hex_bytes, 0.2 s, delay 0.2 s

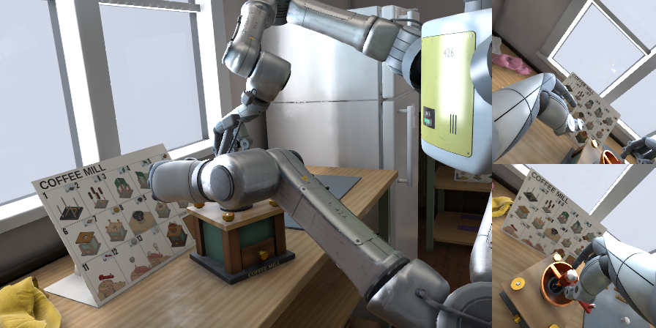R -49 230 1004, 0 100 0, -83 0 56, 26, tips 14 22 134, 18 80 135, 7 47 78, -11 45 69. L -140 189 782, -6 24 97, 100 0 7, 16, tips 15 -28 135, 17 -74 135, 7 -47 80, -11 -43 71. Base. Camera 473, -2 23 97, 100 8 0

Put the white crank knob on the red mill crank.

7FE7FC7E2800800800C14800800800800800800800800800800800800800800800800800800D7A800800800800800800800800800800800800800800800
